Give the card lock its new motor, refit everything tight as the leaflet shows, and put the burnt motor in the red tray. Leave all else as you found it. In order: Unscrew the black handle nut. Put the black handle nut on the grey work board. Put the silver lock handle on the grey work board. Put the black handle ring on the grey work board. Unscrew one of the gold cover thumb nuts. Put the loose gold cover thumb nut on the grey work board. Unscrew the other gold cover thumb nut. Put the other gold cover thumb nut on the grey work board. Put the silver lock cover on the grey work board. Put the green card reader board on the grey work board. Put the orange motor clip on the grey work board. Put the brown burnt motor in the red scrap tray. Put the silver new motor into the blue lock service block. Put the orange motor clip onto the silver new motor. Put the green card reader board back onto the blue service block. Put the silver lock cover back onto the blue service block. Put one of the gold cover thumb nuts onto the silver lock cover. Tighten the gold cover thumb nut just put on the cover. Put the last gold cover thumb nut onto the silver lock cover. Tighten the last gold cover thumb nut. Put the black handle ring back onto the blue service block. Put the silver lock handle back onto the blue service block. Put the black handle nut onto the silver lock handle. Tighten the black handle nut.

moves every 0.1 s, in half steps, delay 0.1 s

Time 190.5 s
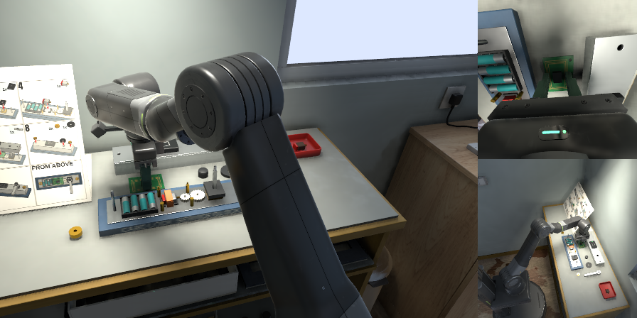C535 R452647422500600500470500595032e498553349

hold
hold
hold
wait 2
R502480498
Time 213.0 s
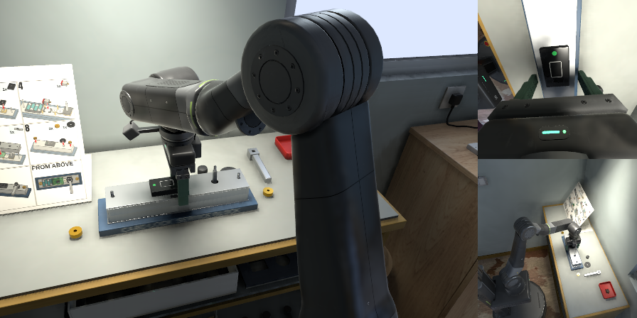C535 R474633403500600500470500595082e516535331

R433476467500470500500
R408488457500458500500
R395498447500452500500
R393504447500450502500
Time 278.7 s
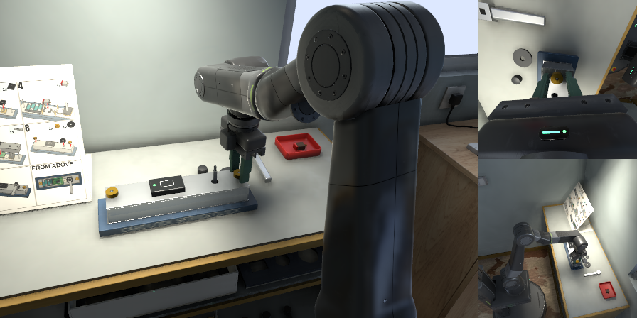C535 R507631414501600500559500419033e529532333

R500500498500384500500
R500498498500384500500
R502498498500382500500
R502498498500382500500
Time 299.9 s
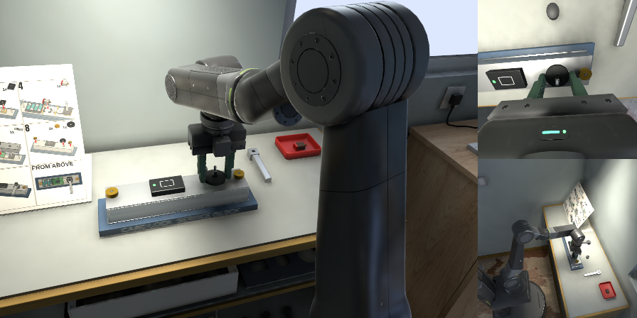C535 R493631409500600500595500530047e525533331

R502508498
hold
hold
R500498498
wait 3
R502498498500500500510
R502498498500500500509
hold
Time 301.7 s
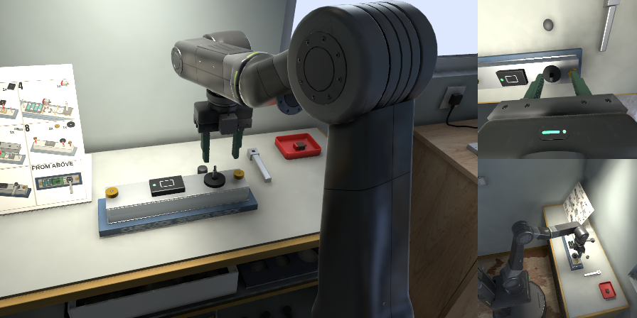C535 R497619417500600501595500530056e526533333

R558520604504500500500
R554534602504500502500
R552544598506500503500
R547552587
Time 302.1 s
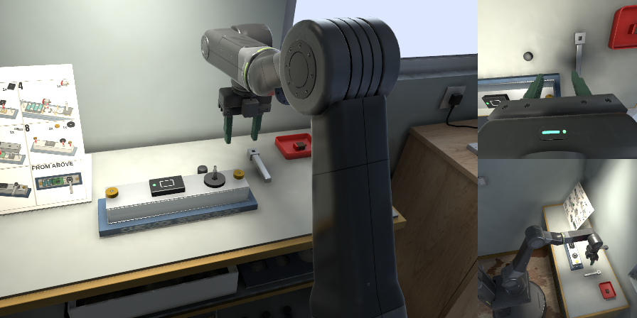C535 R509623440498600503595501531056e527541350

R539558570504500500500
R525552549
R512538523
R503522506
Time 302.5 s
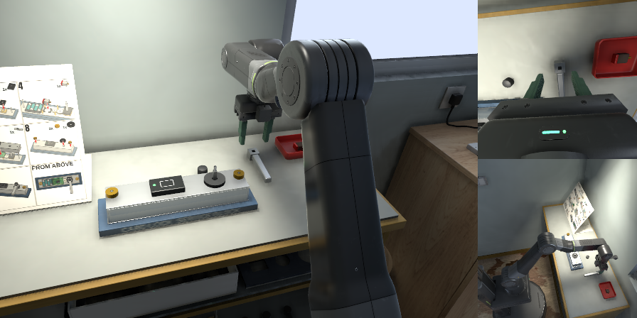C535 R517635456498600505595501531056e528551364

R502506500
hold
hold
hold
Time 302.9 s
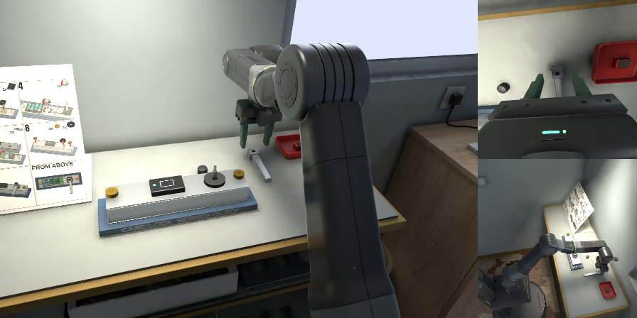C535 R518638457498600506595500531056e528552365

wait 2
R498500498
hold
R498498498
hold
R500498498
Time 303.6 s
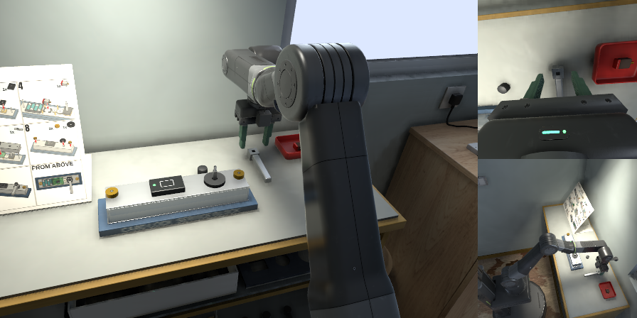C535 R517638457498600506595500531056e528552365

R500500498502500500485
R500510498
R500522498
R500530498
R502532498
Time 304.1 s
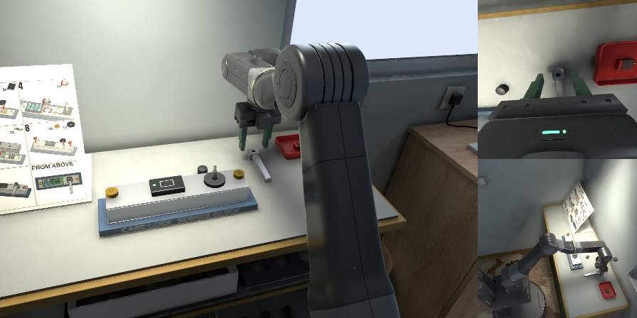C535 R517641457498600506595500531054e528552366

R502526498
R500518498
hold
R500502498
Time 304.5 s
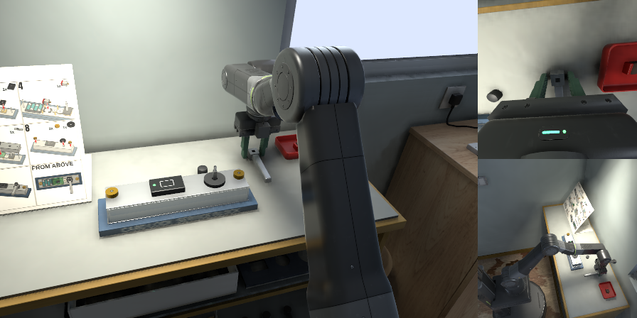C535 R518647457498600506595500531041e527554367

hold
R500498498
R500498498500502500460
hold
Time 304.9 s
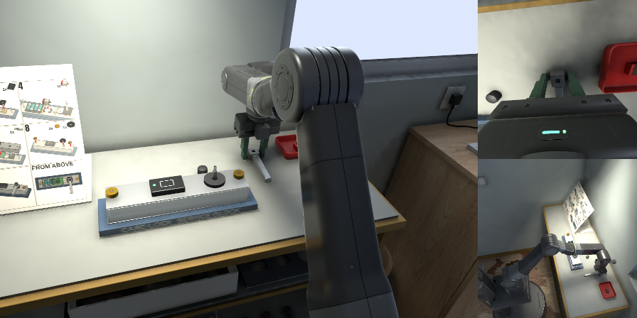C535 R518647457498600506595500530041e527554367

hold
hold
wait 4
R498478498
R495458491
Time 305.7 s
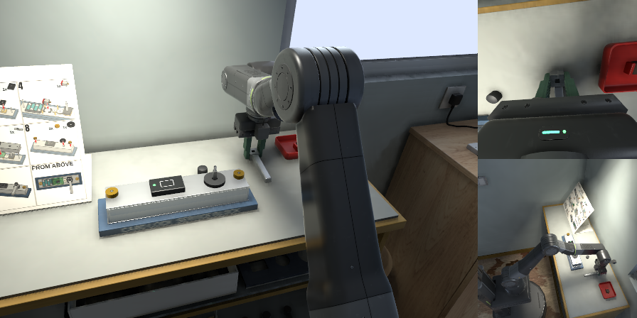C535 R518647457498600506595500530026e527554367

R485444466498500498500
R472440441
R459434424498498500500
R455434411496500500500
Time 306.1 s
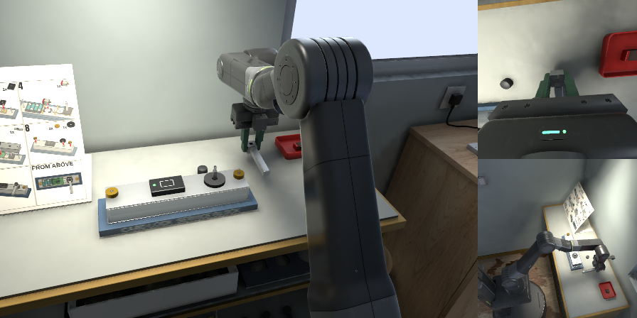C535 R514636450499600506595500530026e527547360

R451436405494500499500
R450440402
R450446402494500499500
R450452402494500497500
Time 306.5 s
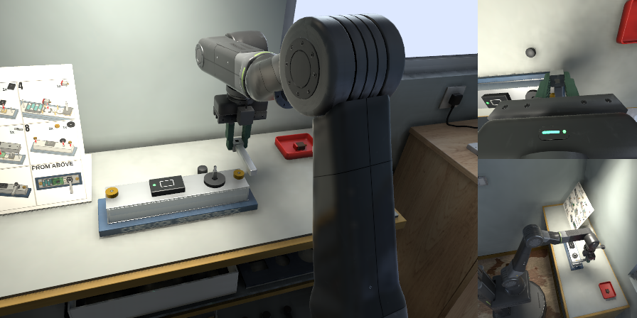C535 R502621427499600503595500530026e526535338

R457472413
R465492428496500500500
R480512458
R492520483
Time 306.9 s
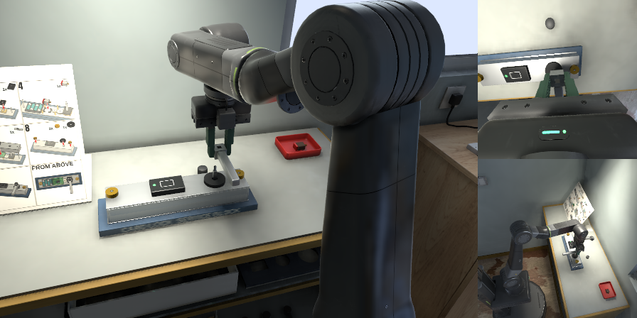C535 R493617410500600501595500530026e527531328

R498514496
hold
hold
hold
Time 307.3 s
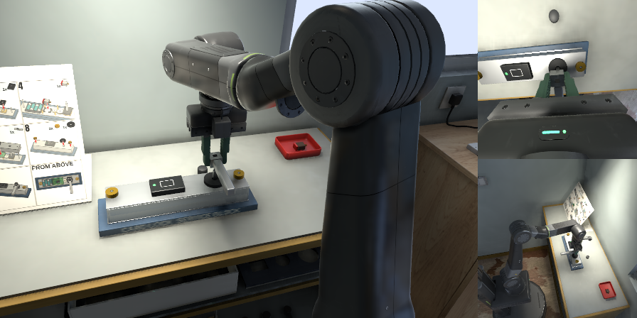C535 R493619409500600500595500530026e527531328

hold
R502498500
hold
hold
R502498498
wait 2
R502500498
R502504498
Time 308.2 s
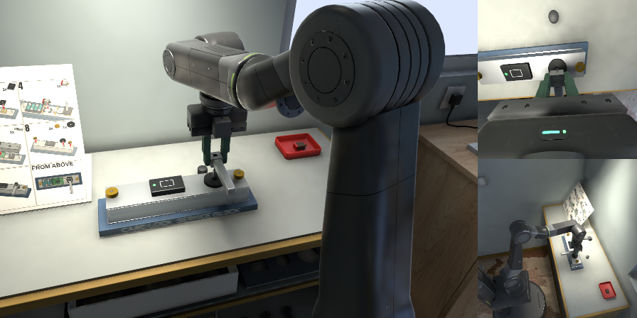C535 R493620410500600500595500530026e526531328

R500508498
R500510498
R500508498
R502508498
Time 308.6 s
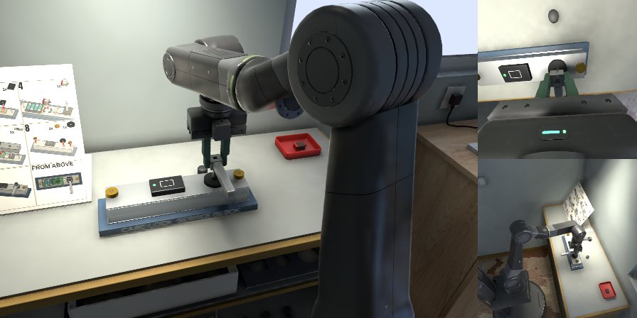C535 R493622410500600500595500530026e526531329

R502508496
R502508496
R500508498
R500508500
